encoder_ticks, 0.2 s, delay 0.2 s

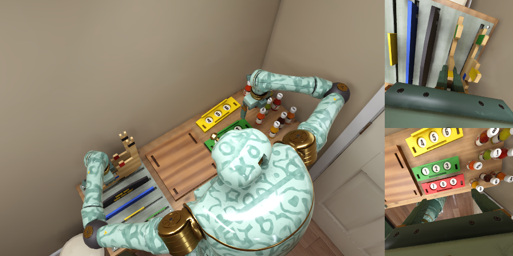R joints 67 77 -60 130 126 -117 92, 348 -330 1031, 0 1 -100, -1 -100 -1, 104. L joints 53 49 -57 84 96 -105 -26, 496 350 868, 0 1 -100, 100 6 0, 9. Torso joints 368. Base. Camera -114 298 2168, 41 -27 -87, -56 -83 -1
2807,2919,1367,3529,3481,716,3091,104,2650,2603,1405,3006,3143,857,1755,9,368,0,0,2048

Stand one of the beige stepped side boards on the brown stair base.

2806,2919,1367,3529,3480,717,3090,104,2740,2599,1348,3150,3249,746,2163,0,368,0,0,2048
